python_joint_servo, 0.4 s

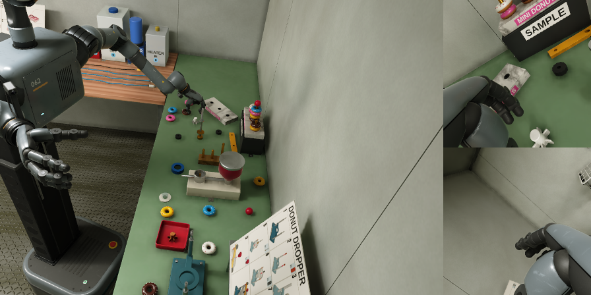R joints -15 69 49 144 -143 66 -42, 488 -322 663, 93 37 -3, 37 -93 1, 96, tips 17 -13 122, 29 106 123, 6 107 125, -18 107 121. L joints -26 72 -18 77 30 -14 67, 337 695 78, 1 -1 -100, -78 -62 0, 45, tips 17 -16 123, 26 -78 124, 6 -77 125, -13 -40 66. Torso joints 833. Base. Camera 912 -717 1171, -20 72 -66, 92 36 12
right.servo_j([-0.266, 1.209, 0.859, 2.510, -2.502, 1.146, -0.728])
right.gripper.move(0.096)
right.move_thumb(0.017, -0.013, 0.122)
right.move_index(0.029, 0.106, 0.123)
right.move_middle(0.006, 0.107, 0.125)
right.move_ring(-0.018, 0.107, 0.121)
left.servo_j([-0.457, 1.252, -0.319, 1.340, 0.524, -0.242, 1.171])
left.gripper.move(0.045)
left.move_thumb(0.017, -0.016, 0.123)
left.move_index(0.026, -0.078, 0.124)
left.move_middle(0.006, -0.077, 0.125)
left.move_ring(-0.013, -0.040, 0.066)
torso.move(0.833)
base.move(0.000, 0.000, 0.000)

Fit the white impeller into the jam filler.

right.servo_j([-0.265, 1.210, 0.858, 2.510, -2.503, 1.146, -0.727])
left.servo_j([-0.388, 1.211, -0.368, 1.278, 0.523, -0.230, 1.137])
left.gripper.move(0.037)
left.move_thumb(0.017, -0.021, 0.123)
left.move_index(0.026, -0.074, 0.124)
left.move_middle(0.006, -0.072, 0.125)
